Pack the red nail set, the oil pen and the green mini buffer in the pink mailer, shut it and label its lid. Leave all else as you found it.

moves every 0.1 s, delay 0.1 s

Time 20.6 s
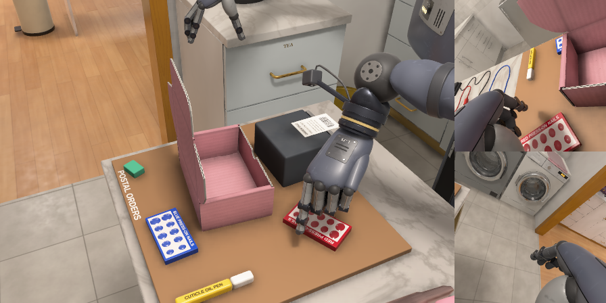C539 R494605488500600500400500494096t515488623i521606624m504606625r487607622l472604602e545580563 L538627372500600500563500578069t515510623i515396624m506457574r490460569l479462562e615565340

L500511500500499500500t500495500i500511500
L500512500t500497500i500503500
L501512500t500499500i500502500
L501510500
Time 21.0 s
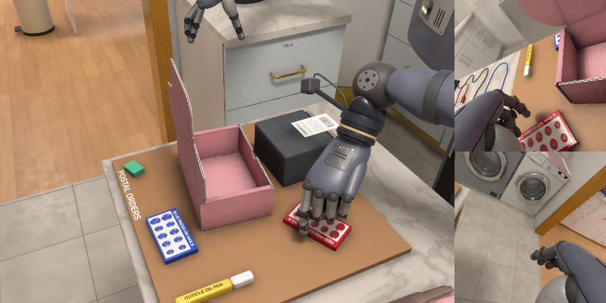C539 R494605488500600500400500494096t515488623i521606624m504606625r487607622l472604602e545580563 L538632372500600500562500578049t515497624i515409626m506457574r490460566l478461560e614566340

L500508500
L500506500
L500503500
hold
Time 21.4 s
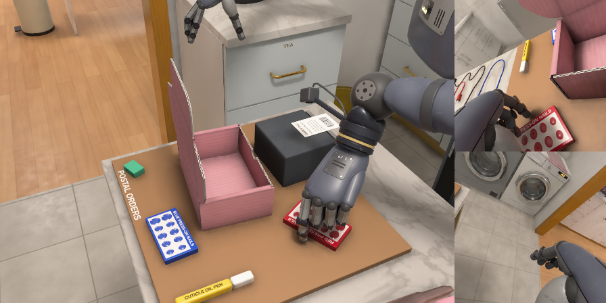C539 R494605488500600500400500494096t515488623i521606624m504606625r487607622l472604602e545580563 L538635372500600500562500578048t515496624i515410626m506457574r490460566l478461560e614566340

hold
Lt500495500i500504500
Lt500494500
Li500504500
Lt500495500i500504500
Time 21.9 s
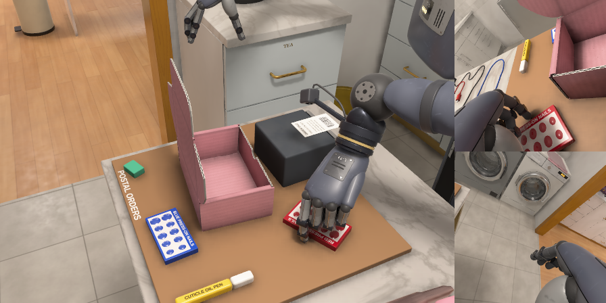C539 R494605488500600500400500494096t515488623i521606624m504606625r487607622l472604602e545580563 L538635372500600500562500578042t515492624i515414626m506457574r490460566l478461560e614566340

Lt500495500i500504500
Li500505500
Lt500497500i500505500
Lt500501500i499500500
Lt500494500i500506500r500500499
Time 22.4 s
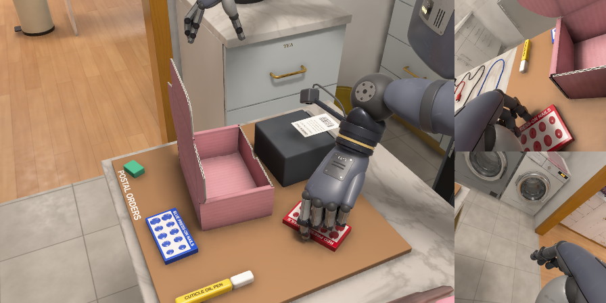C539 R494605488500600500400500494096t515488623i521606624m504606625r487607622l472604602e545580563 L538635372500600500562500578035t515487624i515419626m506457574r490460566l478461560e614566340

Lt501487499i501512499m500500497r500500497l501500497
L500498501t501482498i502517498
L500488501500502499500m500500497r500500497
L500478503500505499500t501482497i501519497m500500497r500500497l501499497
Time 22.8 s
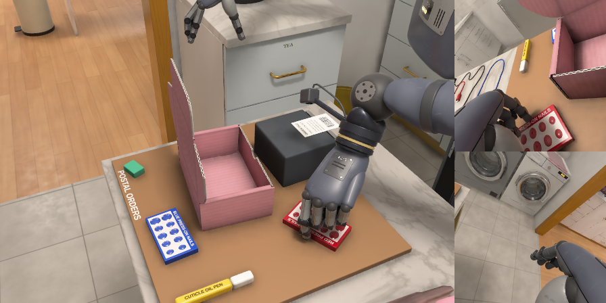C539 R494605488500600500400500494096t515488623i521606624m504606625r487607622l472604602e545580563 L538635372500600500562500578033t515486624i515420626m506456572r490460564l479461557e614566340

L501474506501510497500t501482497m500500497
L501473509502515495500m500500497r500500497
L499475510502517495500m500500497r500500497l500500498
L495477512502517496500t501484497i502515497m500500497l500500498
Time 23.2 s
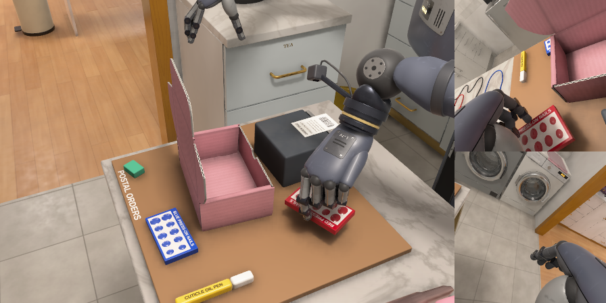C539 R494605488500600500400500494096t515488623i521606624m504606625r487607622l472604602e545580563 L538624375505600501573496568022t515479624i515428625m506456568r490460561l479460555e617566340

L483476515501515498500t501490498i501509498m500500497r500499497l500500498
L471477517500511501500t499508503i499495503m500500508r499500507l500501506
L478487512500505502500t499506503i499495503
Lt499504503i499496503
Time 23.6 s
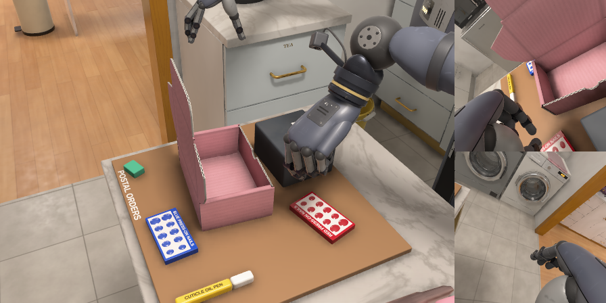C539 R494605488500600500400500494096t515488623i521606624m504606625r487607622l472604602e545580563 L531614381508600501586493550000t516465621i517441623m506457566r490460559l479461554e612562341

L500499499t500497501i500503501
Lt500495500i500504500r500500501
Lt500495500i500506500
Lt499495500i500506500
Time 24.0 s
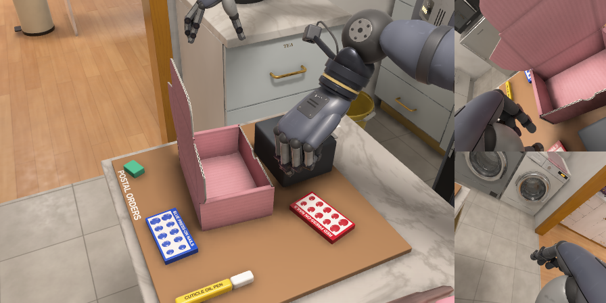C539 R494605488500600500400500494096t515488623i521606624m504606625r487607622l472604602e545580563 L529613381507600501587494549005t515468624i516439626m506457574r490460566l479461559e610561341

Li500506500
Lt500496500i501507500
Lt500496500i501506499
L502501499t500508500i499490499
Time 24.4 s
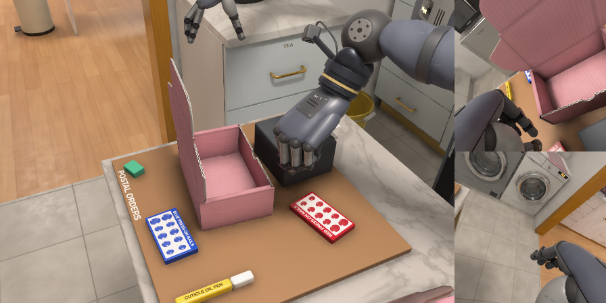C539 R494605488500600500400500494096t515488623i521606624m504606625r487607622l472604602e545580563 L529613382507600501587494550000t515462624i516447626m506457574r490460566l479461559e611561341

L504504499500499500500t500518500i498480500
L506508498500498501500t500525500i498472500
L508511496500497502500t500527500i499472500
L510512495499496502500
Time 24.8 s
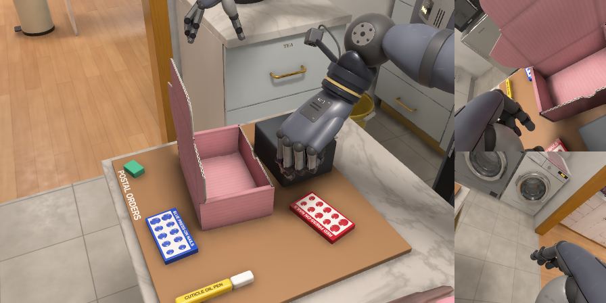C539 R494605488500600500400500494096t515488623i521606624m504606625r487607622l472604602e545580563 L531615381506600501586494551019t515477625i515430626m506456574r490460566l479461559e612562341

L512514495499496502500
L513515495500496502500
L513515494500496502500
L511513495499497502500
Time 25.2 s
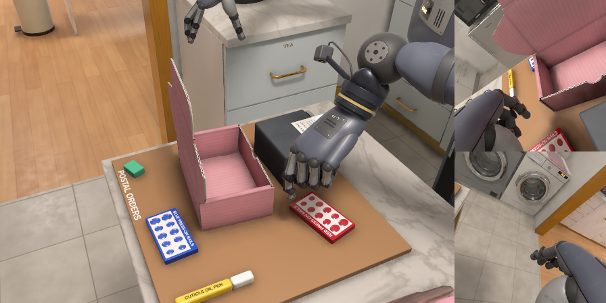C539 R494605488500600500400500494096t515488623i521606624m504606625r487607622l472604602e545580563 L536621379503600501583497556047t515495625i515411625m506456574r490460566l479461559e617566340

L509511496499497501500
L507508497500497501500
L505506498
L503504499
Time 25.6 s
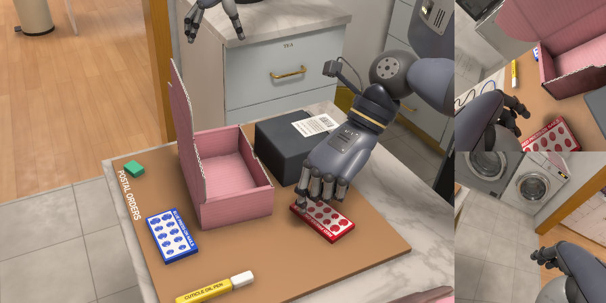C539 R494605488500600500400500494096t515488623i521606624m504606625r487607622l472604602e545580563 L540626377500600500580500560047t515496625i515411625m506456574r490460566l479461559e621568339

hold
hold
hold
L500510500500499500500
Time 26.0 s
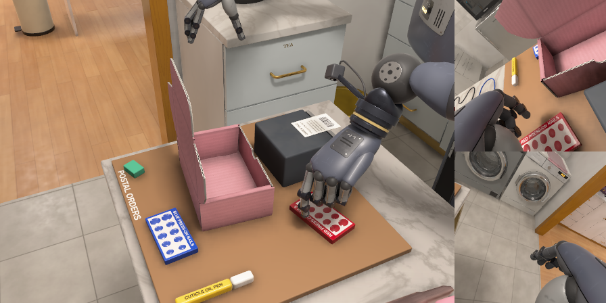C539 R494605488500600500400500494096t515488623i521606624m504606625r487607622l472604602e545580563 L541627377500600500580500560047t515496625i515411625m506456574r490460566l479461559e622569339

L500519500500498500500
L500520500
L500516500
L500509500
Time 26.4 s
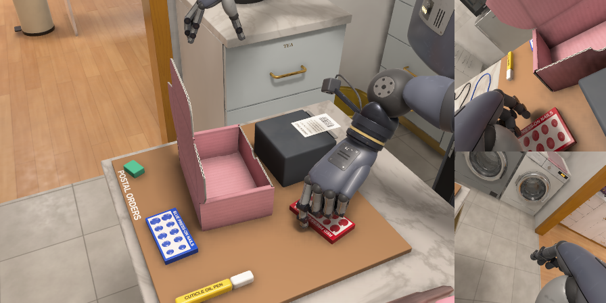C539 R494605488500600500400500494096t515488623i521606624m504606625r487607622l472604602e545580563 L540634376500600500579500562047t515496625i515411625m506456574r490460566l479461559e621569339

L501503500
hold
hold
Lt500497500i500504500
Lt500496500i500505500
